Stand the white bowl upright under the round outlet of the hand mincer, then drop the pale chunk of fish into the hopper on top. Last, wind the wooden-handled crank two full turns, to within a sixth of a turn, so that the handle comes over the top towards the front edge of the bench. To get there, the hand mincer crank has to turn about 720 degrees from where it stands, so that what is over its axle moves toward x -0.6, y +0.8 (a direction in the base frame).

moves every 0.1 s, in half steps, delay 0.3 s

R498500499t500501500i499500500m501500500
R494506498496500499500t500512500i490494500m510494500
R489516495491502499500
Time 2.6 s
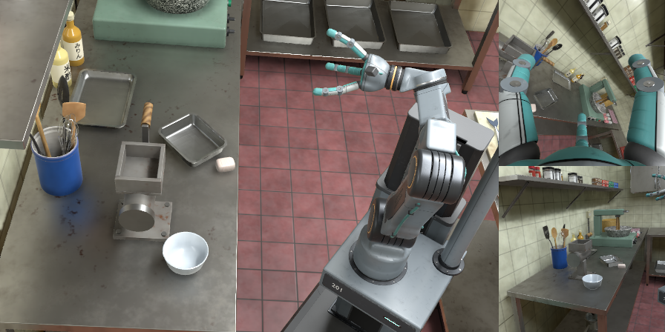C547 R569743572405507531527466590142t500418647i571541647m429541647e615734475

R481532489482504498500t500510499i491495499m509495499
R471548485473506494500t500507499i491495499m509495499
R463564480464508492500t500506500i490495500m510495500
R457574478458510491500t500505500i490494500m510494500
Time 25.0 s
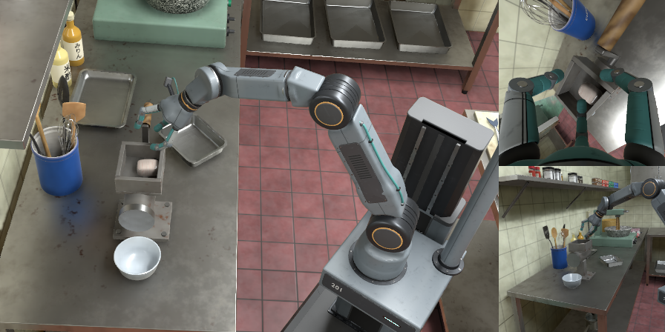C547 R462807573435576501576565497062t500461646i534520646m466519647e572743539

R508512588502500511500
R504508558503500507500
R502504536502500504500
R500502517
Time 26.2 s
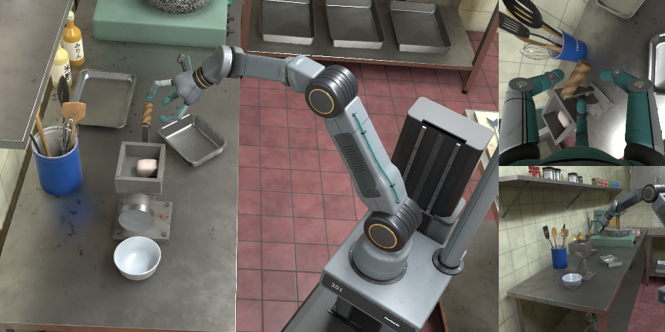C547 R464810598428569502569572500062t500461646i534520646m466519647e571748551

hold
hold
R491508496t500505500i496498500m504498500
R479518498501502503500
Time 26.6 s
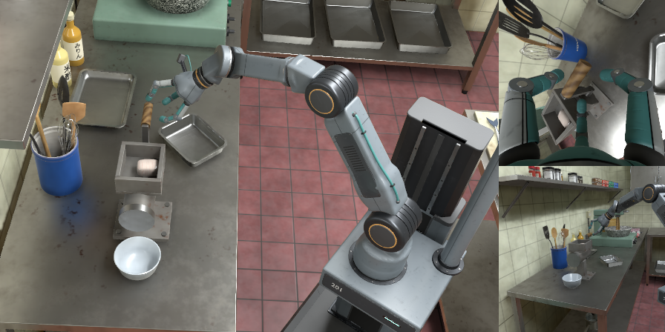C547 R464810598428569502569572500062t500461646i534520646m466519647e571748551

R465532498t500505500i496498500m504498500
R458540501502502504500t500505500i496498500m504497500
R460540499t500505500i496498500m504497500
R466532501t500505500i496498500m504497500
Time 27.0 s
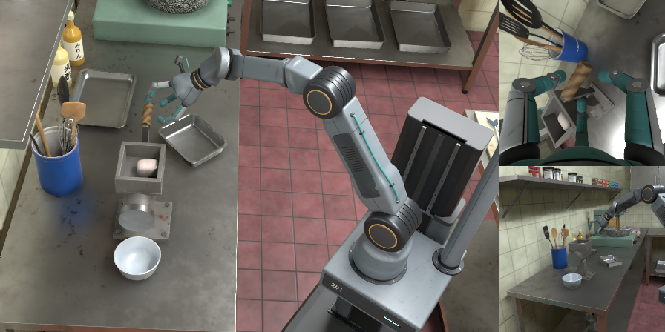C547 R461813598427569502569573500054t500466646i531518646m470518647e569750552

R472526498t500505500i496498500m505498500
R476522500t500505500i496498500m505498500
R477522499t500505500i497497500m505498500
R477520499t500505500i497497500m504497500
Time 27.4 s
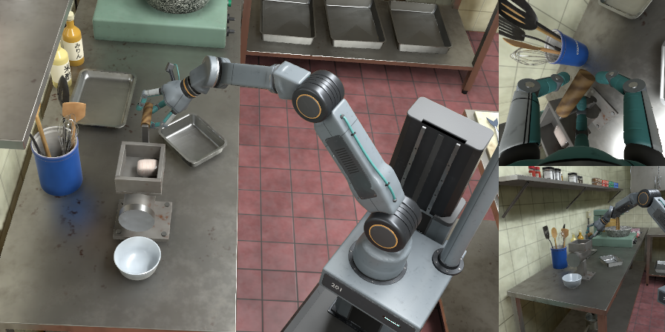C547 R455819598427568503568573500042t500472646i526516646m474514647e563755554

R479518498t500505500i496498500m504497500
R484514499t500505500i496498500m504497500
R490506500t500505500i496498500m505498500
R496502499t500505500i496498500m505498500
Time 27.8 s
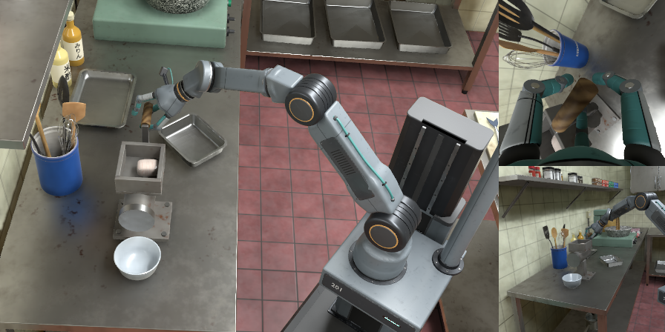C547 R450824598427568503568573500031t500478646i522513646m479512647e560759555

Rt500505500i496498500m505498500
Rt500505500i496498500m505497500
Rt500505500i496498500m505497500
Rt500505500i496498500m505497500
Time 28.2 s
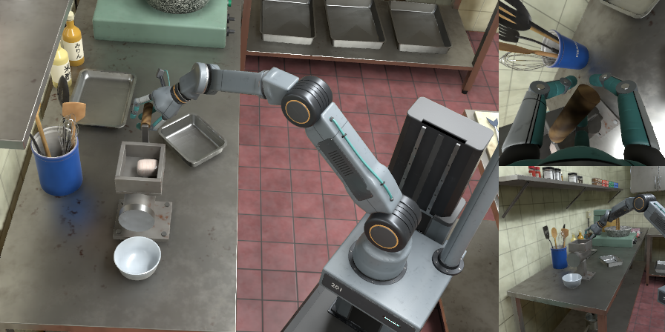C547 R449825598427568503568573500020t500484646i518510646m485509647e559760555

R514494497t500505500i496497500m505497500
R542488495499500497500t500505500i496497500m505497500
R574498495498498496500t500505500i496497500m505497499
R602524492496496495500t500501500i496498500m505497499
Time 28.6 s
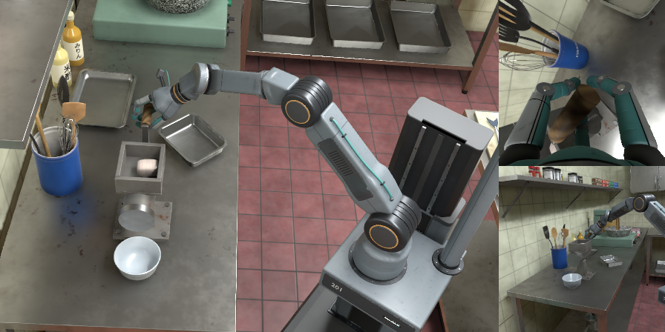C547 R449825598427568503568573500009t500490647i514508646m490506647e559760555

R612562492495494497500t500501499i496498500
R605596492496496499500i496498500
R581620495498498503500i495497500
R554636498502502508500i496498499m501499499
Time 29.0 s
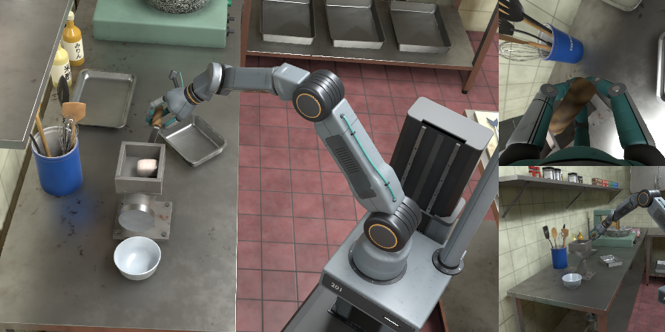C547 R464828597428570501570572500002t500490648i509505647m494503647e567752554

R524644500504504512500t500508496i492496495m509495495
R493648503507508515500t500516491i483491487m519490487
R461642505509510518500t500519489i479488484m523488483
R433632505511512520500t500512494i488493491m515492490
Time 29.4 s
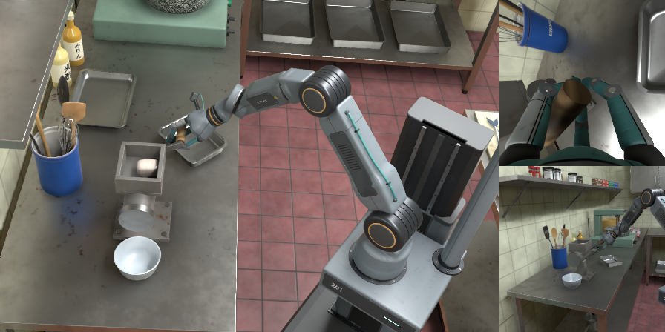C547 R475850597425567500567575499000t500491647i507503647m494503647e567756559

R408612507510512524500t500504498i497498497m506497496
R385586506509510530500t500502499i499499499m504498498
R364554504505508535500i498499498
R352524500502504536500
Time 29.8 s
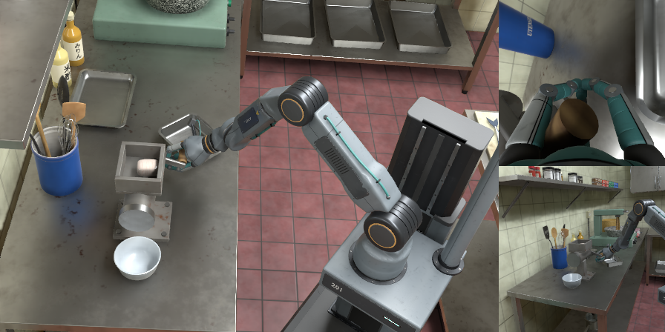C547 R466873598419558508558581499000t500492646i507503646m495503647e554773565

R351496498501498534500m504498497
R354472494497492532500
R362446493495488525500
R375418492494484515500t500502498
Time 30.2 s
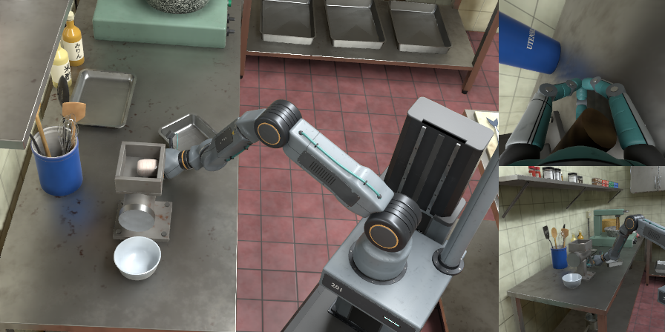C547 R441880599409540511541591500000t500492647i508504646m494503647e542795565

R399394492495486504500
R429372495497490491500
R464360500497496479500
R507352505500502468500t500503499
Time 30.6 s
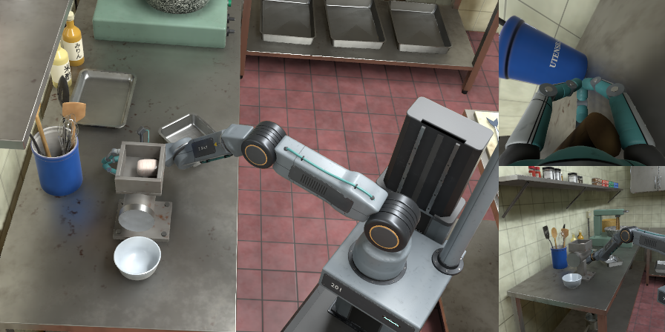C547 R418869597404528501528596501000t500492646i507504646m494504646e537811563

R543356505500506461500
R574362505501508460500
R597376503501508460500
R615392501502506462500
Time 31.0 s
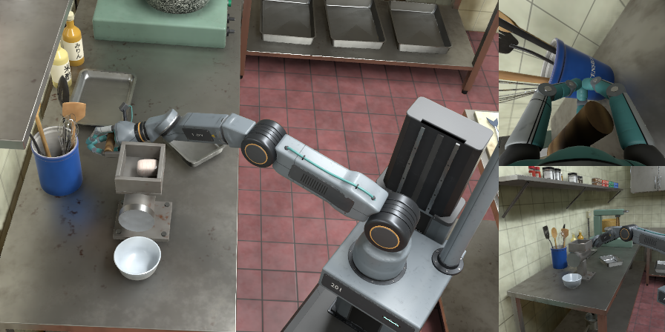C547 R415846598409541500541591501000t500492646i507504646m494504646e539798561

R628410500500504464500
R639432496497502469500
R645460493496498473500t500503499
R649496491495496479500t500511495i490494494m511492493
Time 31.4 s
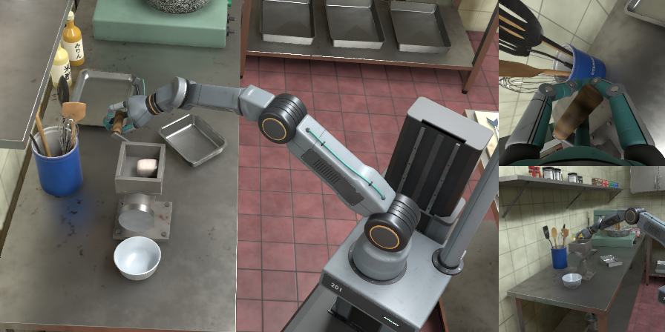C547 R433827599419559505559581501000t500493646i508505646m494506646e550772557

R646536488493494485500t500522488i479488485m522486484
R632576488494494491500t500529482i471485477m529483475
R611602491495494497500t500525484i472487478m528484476
R585622493498496503500
